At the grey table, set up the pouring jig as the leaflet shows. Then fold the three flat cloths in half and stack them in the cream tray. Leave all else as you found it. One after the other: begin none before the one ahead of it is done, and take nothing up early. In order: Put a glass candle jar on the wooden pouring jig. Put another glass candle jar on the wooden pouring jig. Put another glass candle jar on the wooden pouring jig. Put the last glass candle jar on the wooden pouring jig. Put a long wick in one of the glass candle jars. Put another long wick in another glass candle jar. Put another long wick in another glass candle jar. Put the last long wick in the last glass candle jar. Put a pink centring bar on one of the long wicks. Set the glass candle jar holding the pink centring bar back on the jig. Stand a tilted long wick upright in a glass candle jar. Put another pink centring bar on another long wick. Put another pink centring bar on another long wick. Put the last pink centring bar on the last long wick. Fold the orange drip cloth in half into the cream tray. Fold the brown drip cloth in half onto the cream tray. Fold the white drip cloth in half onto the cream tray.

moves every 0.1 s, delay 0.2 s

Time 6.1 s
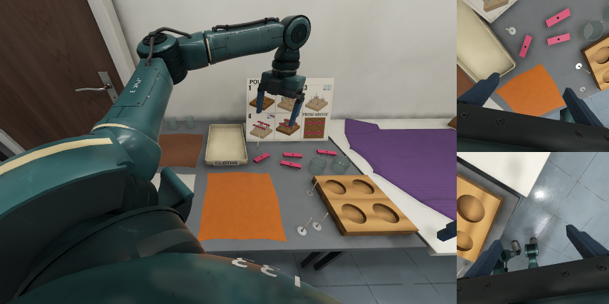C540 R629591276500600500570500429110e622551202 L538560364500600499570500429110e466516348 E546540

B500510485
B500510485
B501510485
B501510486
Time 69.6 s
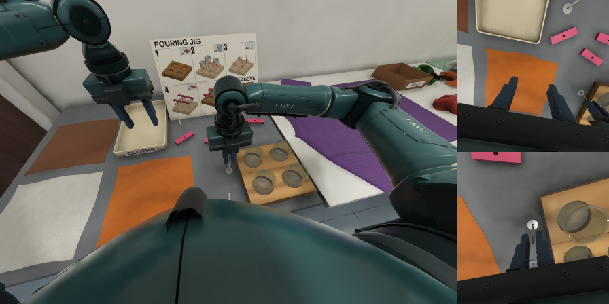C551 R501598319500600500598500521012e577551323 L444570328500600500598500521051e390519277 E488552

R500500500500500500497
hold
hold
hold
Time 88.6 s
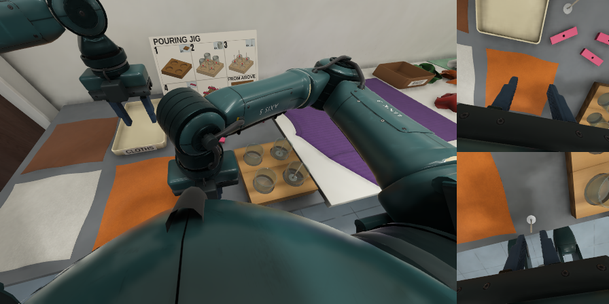C551 R491586284501600500598499521025e552542327 L444567328500600500598500521051e390518277 E488552

hold
hold
R500500500
R500501500
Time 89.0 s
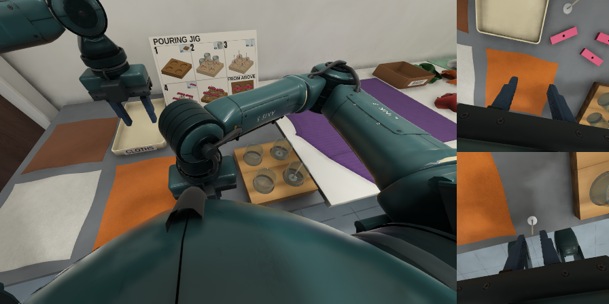C551 R491588284501600500598500521025e552543327 L444567328500600500598500521051e390518277 E488552

R500503500
R500505500500500500497
R500509500
R500511500
R500511500
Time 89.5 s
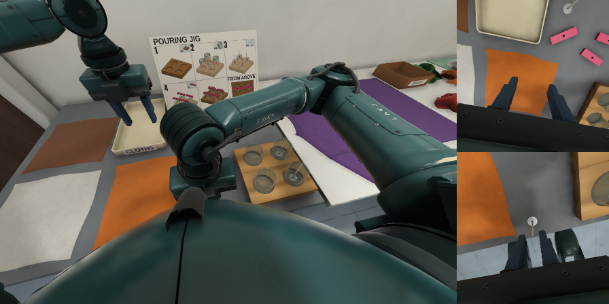C551 R491590284501600500598499521022e552544326 L444567328500600500598500521051e390518277 E488552

R500511500500500501500
R500509500
R500506500
hold
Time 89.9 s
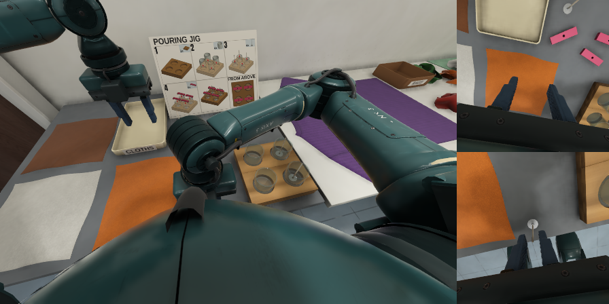C551 R491595284500600500598500521022e553547326 L444567328500600500598500521051e390518277 E488552

hold
hold
R500500500500500500497
hold
R500500500500500500497
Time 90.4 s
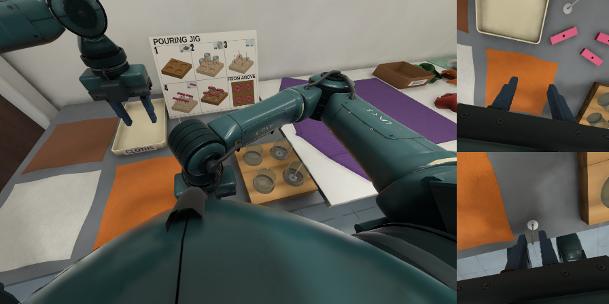C551 R491596284500600500598500521019e553547326 L444567328500600500598500521051e390518277 E488552

hold
R500500500500500500497
hold
R500500500500500500497
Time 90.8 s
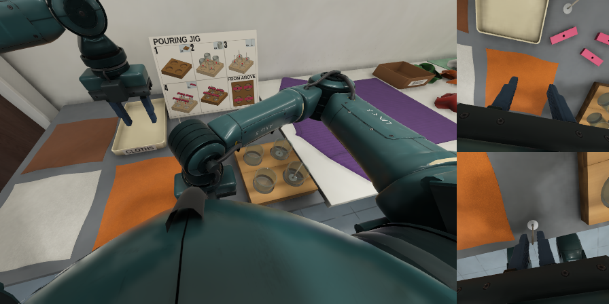C551 R491596284500600500598500521013e553547326 L444567328500600500598500521051e390518277 E488552

hold
R500500500500500500497
hold
R500500500500500500497
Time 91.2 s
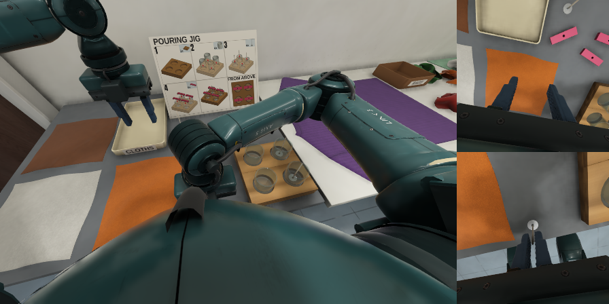C551 R491596284500600500598500521003e553547326 L444567328500600500598500521051e390518277 E488552

hold
hold
R500500500500500500507
hold
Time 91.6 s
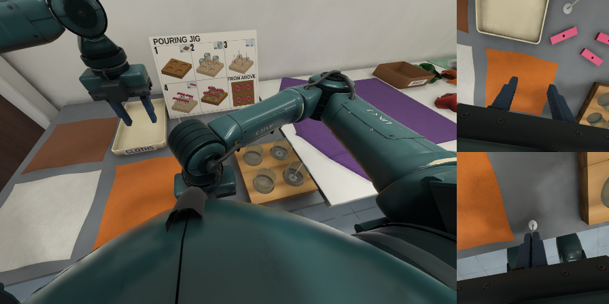C551 R491596284500600500598500521002e553547326 L444567328500600500598500521051e390518277 E488552

hold
hold
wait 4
R500494500
R500486500
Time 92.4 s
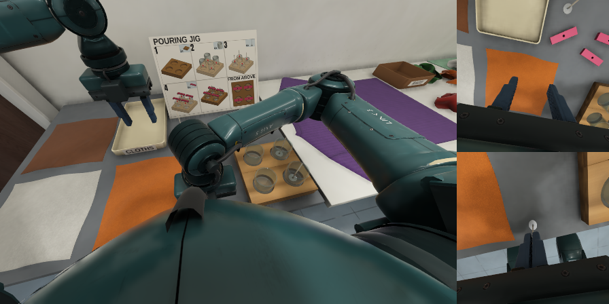C551 R491596284500600500598500521002e553547326 L444567328500600500598500521051e390518277 E488552

R500478500
R500473499
R500467499
R501464501e500468500
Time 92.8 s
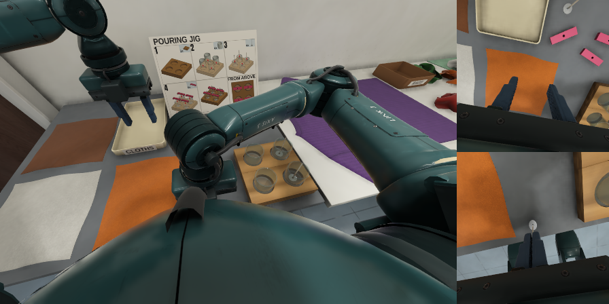C551 R491589284499600500598501521002e553542327 L444567328500600500598500521051e390518277 E488552

R505466503e508463500
R512471506e516472499
R521483510
R529493515
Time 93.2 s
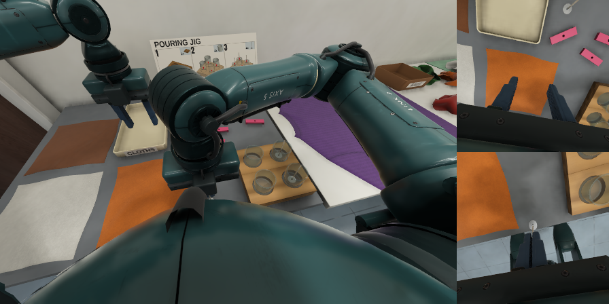C551 R492576285500600500598500521002e556531327 L444569328500600500598500521051e390519277 E488552

R534499517
R534500517e546499492
R533500516e547492488
R533500516e544495485
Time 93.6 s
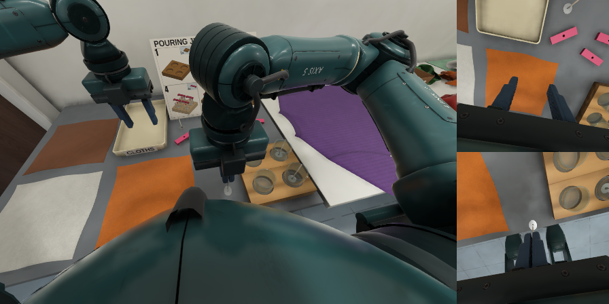C551 R505572291499600500598501521002e574531325 L444569328500600500598500521051e390519277 E488552

R533500517
R533502516
R527511514
R521520511
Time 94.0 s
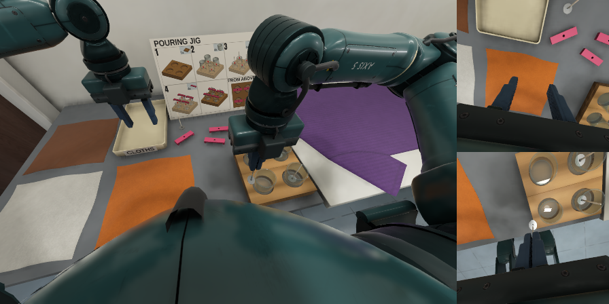C551 R519572299500600500598500521002e593532317 L444569328500600500598500521051e390518277 E488552

R512525506
R504524501
R500519500
R499514500
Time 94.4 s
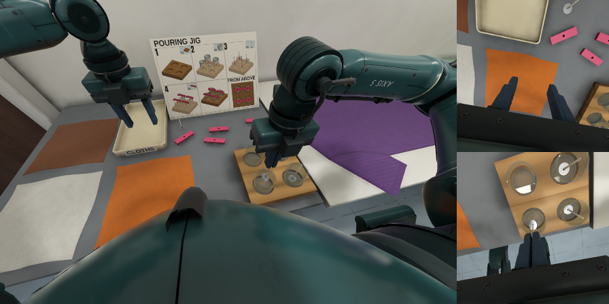C551 R527581303500600500598500521002e601538313 L444569328500600500598500521051e390518277 E488552

R500507500
hold
hold
hold
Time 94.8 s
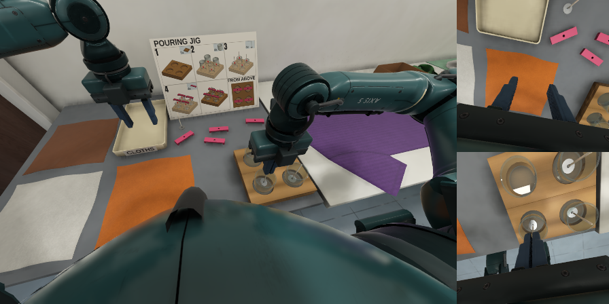C551 R527586303500600500598500521002e601540313 L444569328500600500598500521051e390518277 E488552

R499501500
R499504500
R500506500
R500506500
R500505501
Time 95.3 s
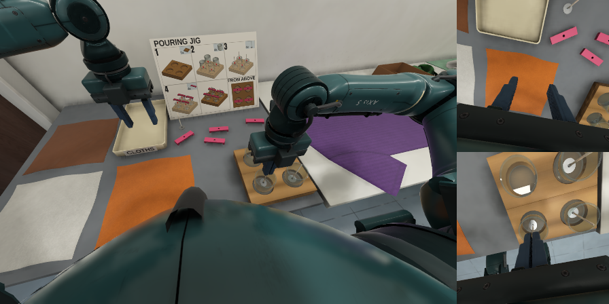C551 R527587303500600500598500521002e601541313 L444569328500600500598500521051e390518277 E488552

R500504501
R500504500
R500504499
R500503500
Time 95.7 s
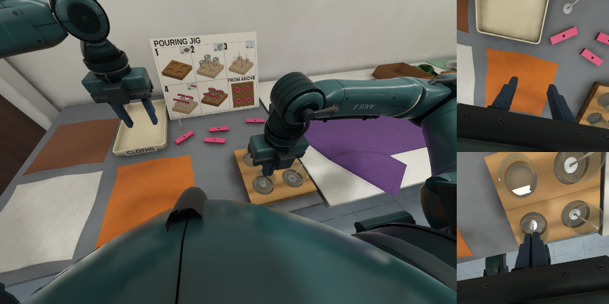C551 R527589303500600500598500521002e601542313 L444569328500600500598500521051e390518277 E488552

R500502500
hold
R500502500
hold
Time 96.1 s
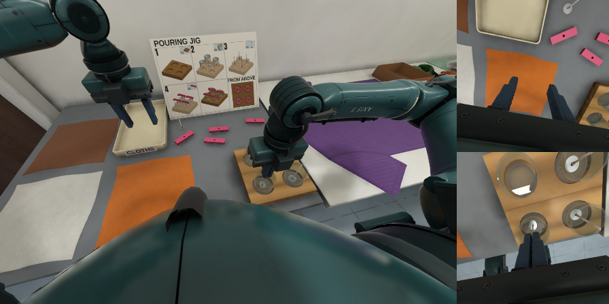C551 R527590303500600500598500521002e601542313 L444569328500600500598500521051e390518277 E488552

R500502500
hold
R500500500
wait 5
R500500500500500500520
hold
hold
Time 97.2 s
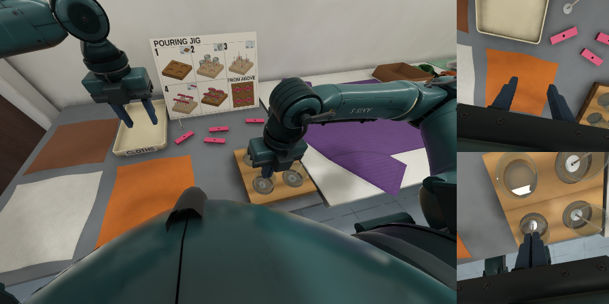C551 R526591303500600500598500521002e601543313 L444569328500600500598500521051e390518277 E488552

hold
hold
hold
R500492500 L500501502500501500497
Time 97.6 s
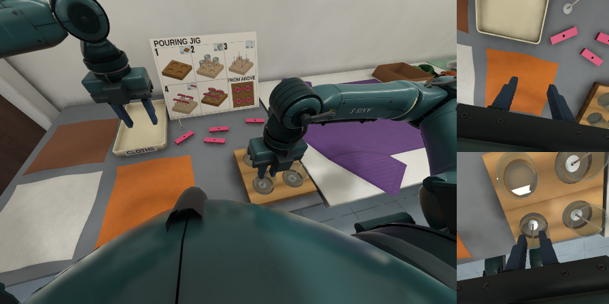C551 R526591303500600500598500521022e601543313 L444569328500600500598500521051e390518277 E488552

R501484501 L501502505
R501477506 L502502508500502500500
R501475512500502500503 L502503510500503500497
R502483515500507499500 L502504513500504500500
